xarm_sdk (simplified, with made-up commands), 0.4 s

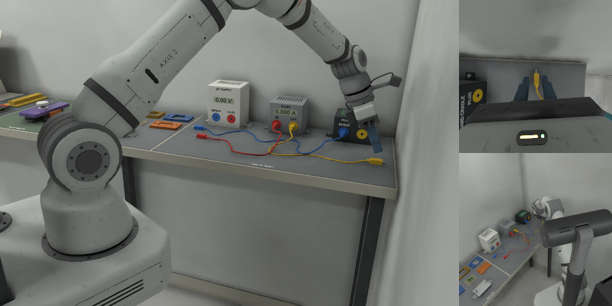R 735 -187 50, 23 -35 -91, -82 -57 1, 26. Base. Camera -165 -600 399, 63 67 -38, 73 -68 1
arm.set_servo_cartesian([735.0, -187.1, 49.8, 179.7, -24.8, -55.4])
arm.set_gripper_position(200)
base.move(0.0, 0.0, 0.0)

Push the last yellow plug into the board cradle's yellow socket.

arm.set_servo_cartesian([734.4, -188.6, 18.2, 179.8, -24.8, -59.3])
base.move(0.1, 0.0, 0.0)
